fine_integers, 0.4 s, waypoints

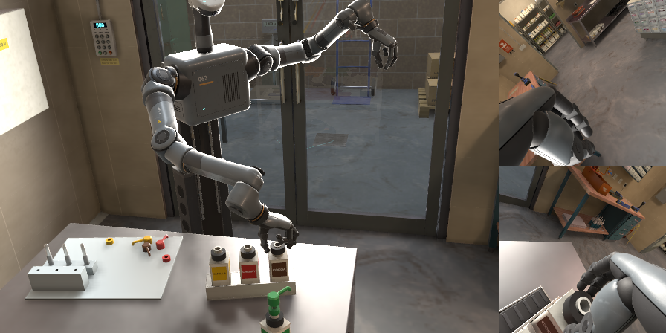R 681 -183 1032, -1 1 -100, 22 98 1, 50, tips 17 14 124, 27 80 125, 6 80 125, -13 40 66. L 426 537 1380, 0 0 -100, -90 -44 0, 5, tips 17 -36 124, 24 -57 125, 6 -57 125, -13 -40 67. Base. Camera 1709 -929 1906, -75 49 -43, 57 82 -7
68146,-18272,103232,-3418,-31109,-101,4973,1709,1356,12358,2652,7960,12496,560,8000,12471,-1313,4042,6639,42606,53746,137957,-26622,16679,51,482,1708,-3604,12358,2442,-5740,12491,560,-5730,12468,-1311,-4027,6674,0,0,0

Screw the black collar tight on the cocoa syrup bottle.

68330,-18391,103019,-3707,-31069,-76,3857,1709,1856,12358,2545,7285,12498,560,7500,12471,-1338,4099,6603,42664,53808,137913,-26625,16670,80,488,1718,-3605,12362,2435,-5695,12482,560,-5767,12488,-1309,-4058,6703,2,-1,-4
